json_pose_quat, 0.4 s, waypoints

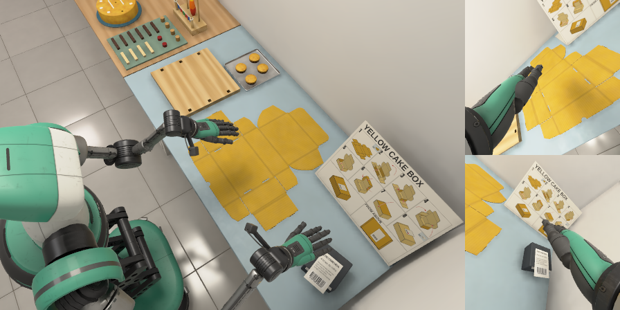R 599 -368 966, 14 -3 -99, 99 6 14, 28, tips 56 104 74, 26 140 101, 5 154 102, -17 142 101, -40 123 85. L 536 71 971, 0 0 -100, -100 0 0, 30, tips 55 -104 74, 27 -143 96, 5 -154 102, -18 -145 98, -39 -120 88. Base. Camera 330 -482 1965, 22 43 -88, 88 -47 -1
{"right": {"position": [0.599, -0.368, 0.966], "rotation": [0.062, 0.685, 0.725, 0.036], "gripper": 0.028, "thumb": [0.056, 0.104, 0.074], "index": [0.026, 0.140, 0.101], "middle": [0.005, 0.154, 0.102], "ring": [-0.017, 0.142, 0.101], "little": [-0.040, 0.123, 0.085]}, "left": {"position": [0.536, 0.071, 0.971], "rotation": [0.000, -0.707, 0.707, 0.000], "gripper": 0.030, "thumb": [0.055, -0.104, 0.074], "index": [0.027, -0.143, 0.096], "middle": [0.005, -0.154, 0.102], "ring": [-0.018, -0.145, 0.098], "little": [-0.039, -0.120, 0.088]}, "base": [0.000, 0.000, 0.000]}

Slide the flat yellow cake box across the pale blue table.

{"right": {"position": [0.643, -0.230, 0.893], "rotation": [-0.024, 0.594, 0.803, -0.039], "index": [0.027, 0.142, 0.098], "middle": [0.005, 0.153, 0.103], "ring": [-0.017, 0.145, 0.097]}, "left": {"ring": [-0.018, -0.144, 0.098], "little": [-0.040, -0.123, 0.085]}}
